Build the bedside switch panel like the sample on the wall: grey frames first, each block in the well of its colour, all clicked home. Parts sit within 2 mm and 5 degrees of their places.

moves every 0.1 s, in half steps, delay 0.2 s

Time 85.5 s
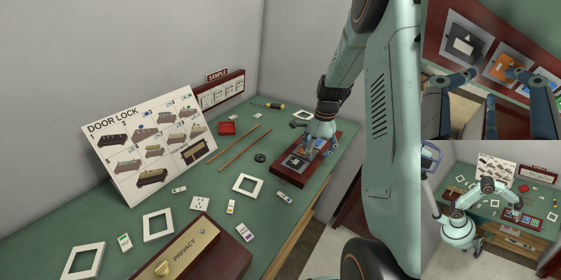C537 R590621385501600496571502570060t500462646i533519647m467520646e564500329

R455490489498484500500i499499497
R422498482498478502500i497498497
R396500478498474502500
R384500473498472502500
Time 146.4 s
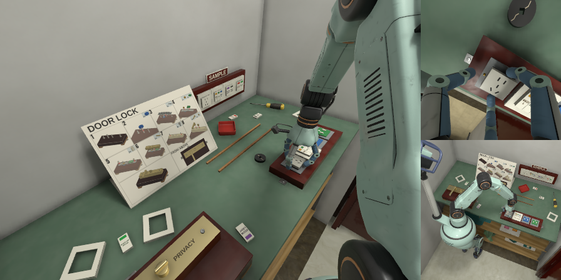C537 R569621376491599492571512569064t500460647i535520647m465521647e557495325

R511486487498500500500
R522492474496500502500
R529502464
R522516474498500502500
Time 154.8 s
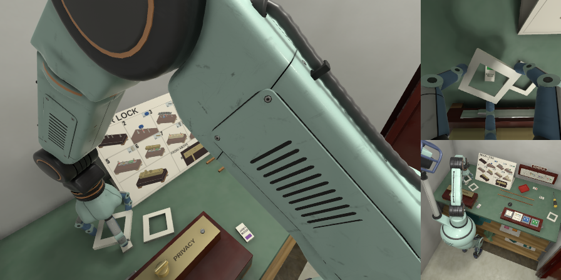C537 R433618320499600500597501524094t500446647i548526646m451526646e493497294

R603500562500490500500
R603500560502488498500
R603500560502488498500
R603500556500490498500
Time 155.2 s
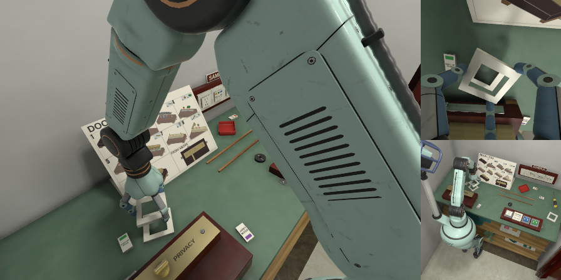C537 R455618334499600499595501532094t500446647i549526646m452526647e504492300

R607500556500490498500i486495500
R607498554502488498500
R608500552502488498500
R608500548500488498500
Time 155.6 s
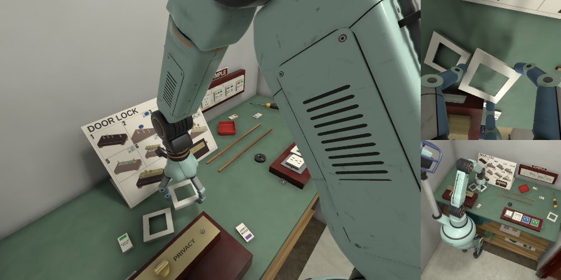C537 R478618346499600499592501540094t500446647i549526647m452526647e515488305

R610500548500490498500
R612500545500490498500
R612500541502488498500
R614500541502488498500m515496499
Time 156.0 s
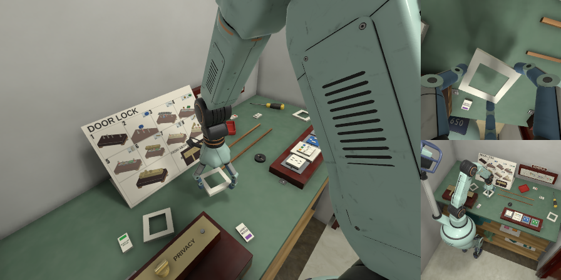C537 R502618357499600499588501548094t500446647i549526647m452526647e525487309

R613500539500488498500
R613500537500488498500i485496499
R615500537500488498500m514495499
R617500535500490498500
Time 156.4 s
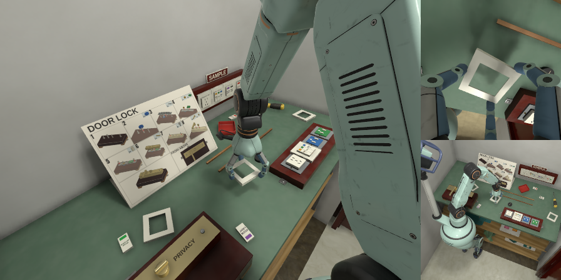C537 R526618366499600499583501555094t500446647i549526647m452527647e535487313

R615500533502490498500
R613500531502488498500
R607500530500488498500
R594502527500490498500
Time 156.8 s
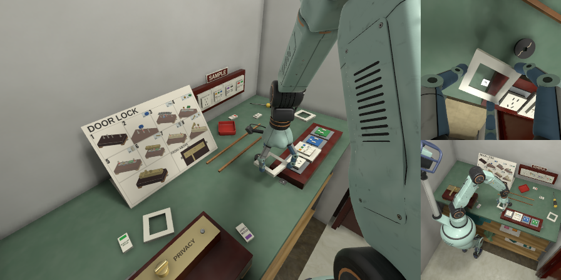C537 R551617374499600500578501562094t500446647i549527647m452527647e545489318

R562512517500494498500
R535520509500496498500
R514516503
R502506502m515495499
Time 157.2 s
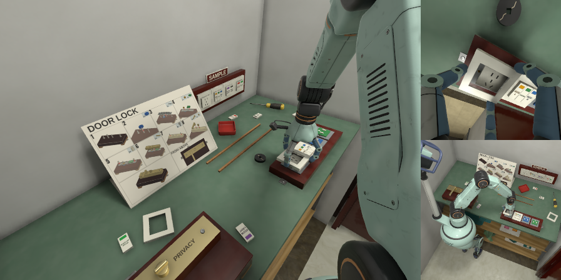C537 R571619379499600499574501568094t500446647i549527647m452527647e554493323

hold
hold
hold
hold
hold
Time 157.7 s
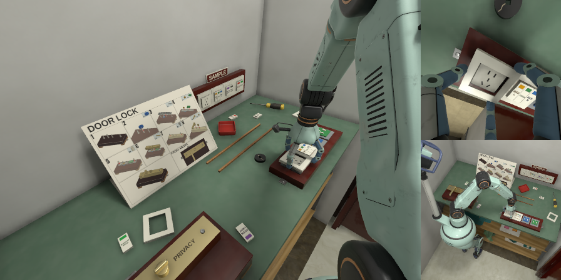C537 R573621380500600499573500568094t500446647i549527647m452527647e555494324

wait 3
R502504500
R502508500
R500508500i485496499
R500510500
R500510500
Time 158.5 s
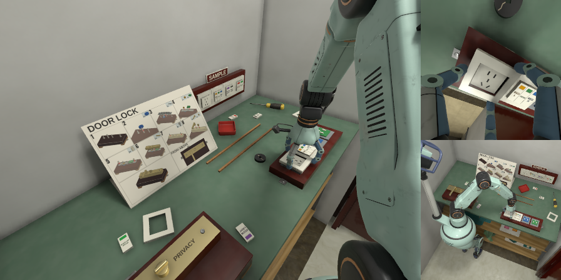C537 R573622380500600499573500568094t500446647i549527647m452527647e556494325

R500510500
R500510500
hold
hold
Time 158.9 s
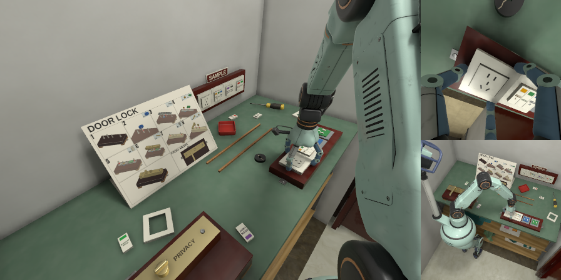C537 R573624380500600499573500568094t500446647i549527647m452527647e556495326

R500502500
hold
Rt500504500i488497500m511496500
R500504500t500501500i496499500m504499500
Rt500499500i501500500m499501500
R500502500t500497500i503502500m498502500
